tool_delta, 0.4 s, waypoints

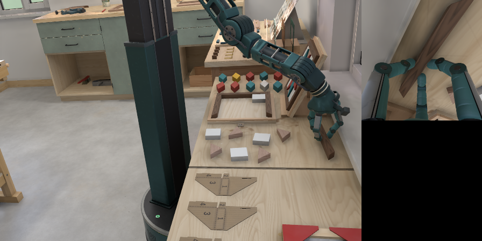R 407 613 1062, 0 100 0, -99 0 14, 26, tips 0 -23 153, 17 10 151, -18 10 151. Base. Camera 635, -5 43 90, 99 11 0

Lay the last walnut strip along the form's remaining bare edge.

R500500498500500500485t500508497i496496498m504496498
